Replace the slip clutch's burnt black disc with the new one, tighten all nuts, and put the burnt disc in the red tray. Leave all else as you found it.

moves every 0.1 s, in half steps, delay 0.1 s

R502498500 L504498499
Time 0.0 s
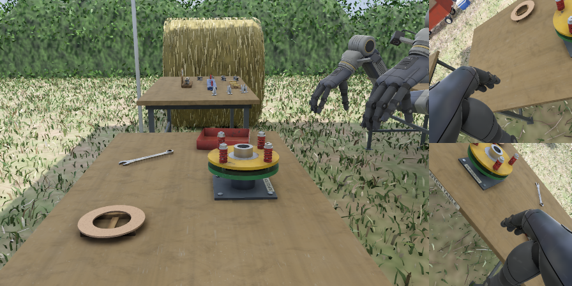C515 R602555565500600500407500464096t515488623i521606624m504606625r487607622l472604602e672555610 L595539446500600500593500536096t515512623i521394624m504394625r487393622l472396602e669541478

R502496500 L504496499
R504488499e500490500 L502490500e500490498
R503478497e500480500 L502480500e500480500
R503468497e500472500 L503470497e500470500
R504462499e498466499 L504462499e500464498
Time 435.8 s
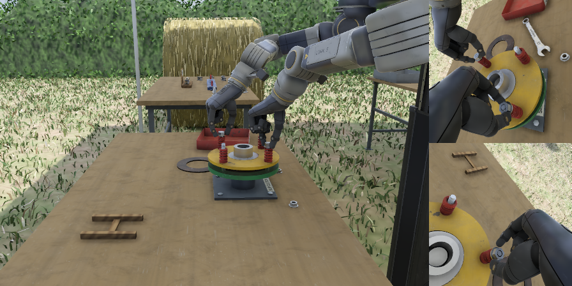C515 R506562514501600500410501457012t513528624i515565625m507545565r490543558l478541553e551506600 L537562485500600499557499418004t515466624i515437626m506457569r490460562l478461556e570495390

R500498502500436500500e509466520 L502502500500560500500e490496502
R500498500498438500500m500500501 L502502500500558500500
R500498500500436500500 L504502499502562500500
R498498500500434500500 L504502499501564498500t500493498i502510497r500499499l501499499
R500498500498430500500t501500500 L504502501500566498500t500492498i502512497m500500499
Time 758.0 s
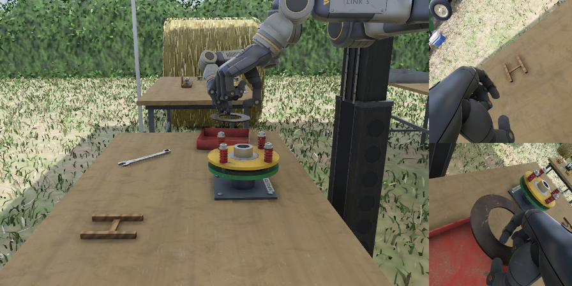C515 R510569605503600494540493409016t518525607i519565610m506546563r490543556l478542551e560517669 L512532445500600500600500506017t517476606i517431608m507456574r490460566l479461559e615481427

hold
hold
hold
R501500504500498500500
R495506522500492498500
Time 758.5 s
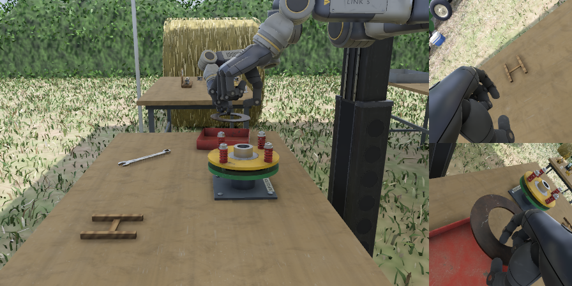C515 R510569605502600494540493409016t518525607i519565610m506546563r490543556l478542551e560517669 L513532445500600500600500506017t517476606i517431608m507456574r490460566l479461559e615482427

R488514542500484498500
R482520560501478498500
R480526569501474496500e465486500
R482538560501476496500
R488548544501482498500
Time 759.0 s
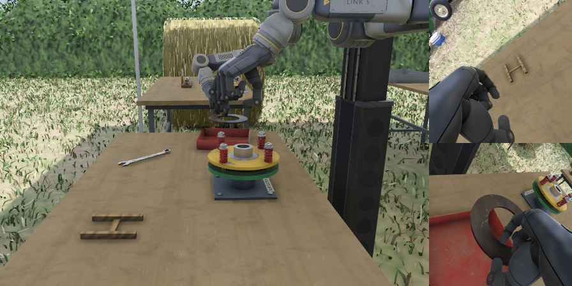C515 R506574618506600495554492416016t518525607i519565610m506546563r490543556l478542551e555516669 L513532445500600500600500506017t517476606i517431608m507456574r490460566l479461559e615481427

R495548524
R500540508
R502524501502498500500
hold
hold
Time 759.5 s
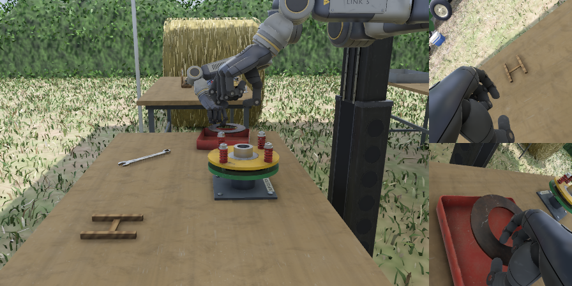C515 R504585624508600496561492421016t518525607i519565610m506546563r490543556l478542551e551519667 L513532445500600500600500506017t517476606i517431608m507456574r490460566l479461559e615481427

hold
hold
hold
R500496500
hold
hold
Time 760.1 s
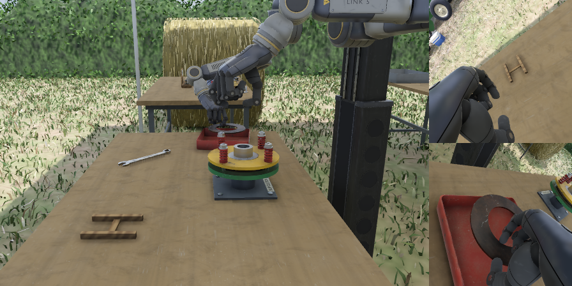C515 R504585624508600496561492421016t518525607i519565610m506546563r490543556l478542551e550519667 L513532445500600500600500506017t517476606i517431608m507456574r490460566l479461559e615481427

hold
R501522498498500500500e495506497
R501546496e492516492
R501554498
R502554500
R502544500
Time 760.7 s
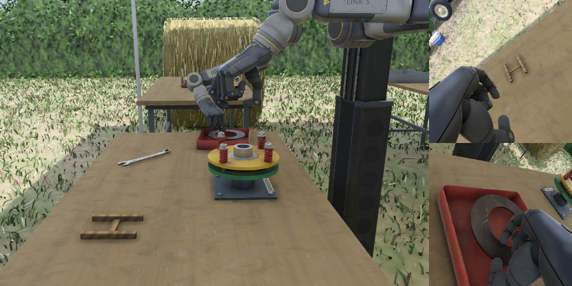C515 R504593623508600496561492421016t518525607i519565610m506546563r490543556l478542551e549522665 L513532445500600500600500506017t517476606i517431608m507456574r490460566l479461559e615482427

R502530500
R502514500
hold
hold
hold
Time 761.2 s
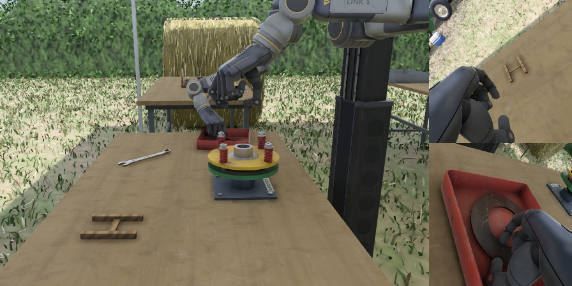C515 R504600623508600496561492421016t518525607i519565609m506546563r490543556l478542551e548525663 L513532445500600500600500506017t517476606i517431608m507456574r490460566l479461559e615482427

Rt498502499i500493496
Rt500499500i500499500
Rt500498500i500501500
Rt500497500i500503500
Rt500495501i500505500
Rt499492501i499510499m500499503r500499502l500499501
Rt498490501m500498507r500496503l501497503
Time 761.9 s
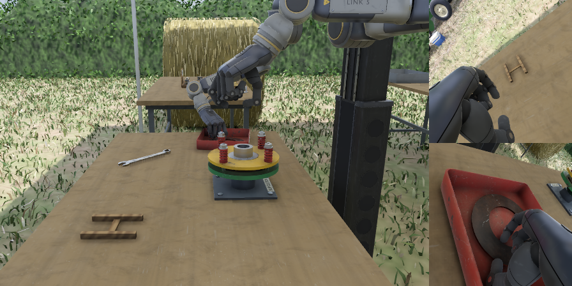C515 R504600623508600496561492421019t517523606i518568609m506546563r490543556l478542551e548525663 L513532445500600500600500506017t517476606i517431608m507456574r490460566l479461559e615482427

Rt498491501i499505499m500498507r500498506l501498505
Ri499501499m500499507r500499504
Rt499494500m500500505r500500503
R499494504r500500502l500500502
R499478504r500500502
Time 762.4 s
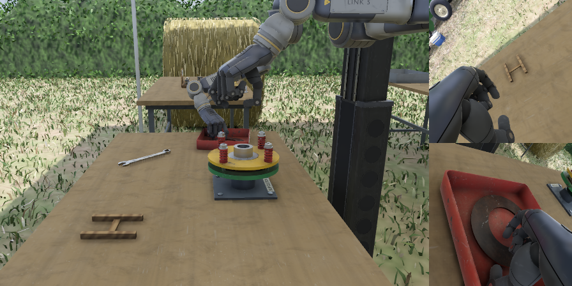C515 R504600623507600496561492421029t515516607i517576608m506543573r490540562l479539556e549525663 L513532445500600500600500506017t517476606i517431608m507456574r490460566l479461559e615482427

R500450502t501501499r500500502l500500502e501474514
R502418500t501506499r500500502e505462519
R502400493500504500500t501506499r500500502l501500502e509460520
R497392486500512500500m500500501r500500502e509460518
R490390476500520500500e506464515
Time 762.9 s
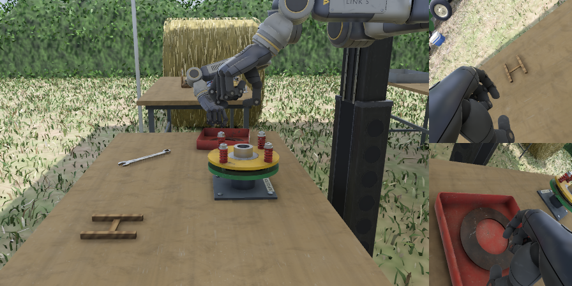C515 R504583623507600496560492421028t516517607i517576607m506543574r490540565l478539559e550518667 L513532445500600500600500506017t517476606i517431608m507456574r490460566l479461559e615482427

R485392464500530498500e503468512
R483394457500536498500e503466512
R483394455498536500500e502468510
R484404461498534500500e500468508
R488420468498528500500e495470505
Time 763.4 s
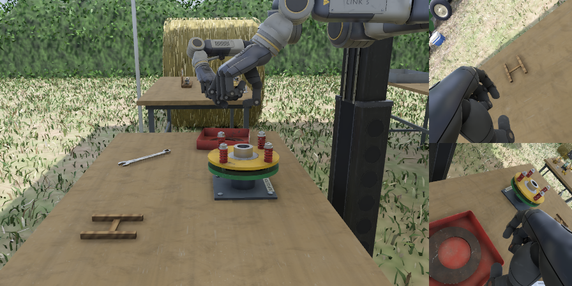C515 R499554613506600494537492407027t516518607i517576607m506543575r490540566l479539559e552508671 L513532445500600500600500506017t517476606i517431608m507456574r490460566l479461559e615482427

R492446477498518500500e495478503
R498478490500508500500e496492501
R500496498e498498500
hold
hold
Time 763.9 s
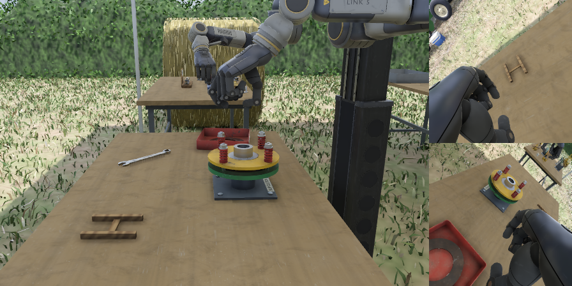C515 R497542608505600493523492403027t516518607i517576607m506543575r490540566l479539559e551503672 L513532445500600500600500506017t517476606i517431608m507456574r490460566l479461559e615482427

hold
hold
R502500501
hold
hold
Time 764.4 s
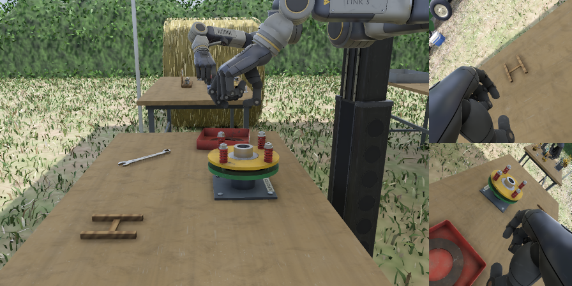C515 R497542608505600493523492403027t516518607i517576607m506543575r490540566l479539559e551503672 L513532445500600500600500506017t517476606i517431608m507456574r490460566l479461559e615482427

hold
hold
hold
hold
hold
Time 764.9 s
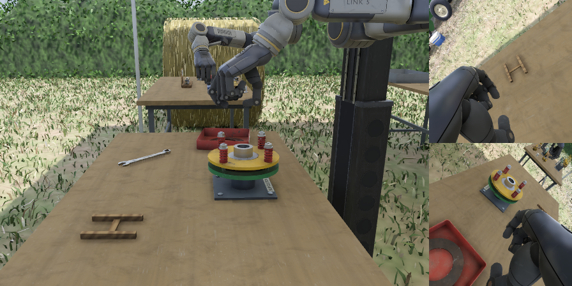C515 R497542608505600493523492403027t516518607i517576607m506543575r490540566l479539559e551503672 L513532445500600500600500506017t517476606i517431608m507456574r490460566l479461559e615482427

done
